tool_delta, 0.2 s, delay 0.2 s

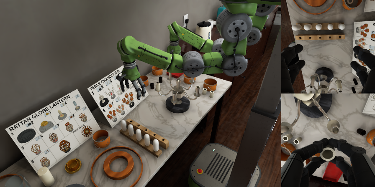R 183 674 1259, 0 100 0, -94 0 35, 0, tips 19 -5 146, 18 8 146, -18 5 145, -18 -7 145. L -87 597 847, 0 100 0, -72 0 69, 100, tips 18 58 147, 18 -58 147, -18 -58 147, -18 58 147. Base. Camera 923, -5 58 81, 100 8 0

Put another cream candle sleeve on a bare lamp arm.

R532519486500501500500t499509495i500485493m500487493r500514493 L500500500500500500501t500500500i500500500m500500500r500500500 B500500500
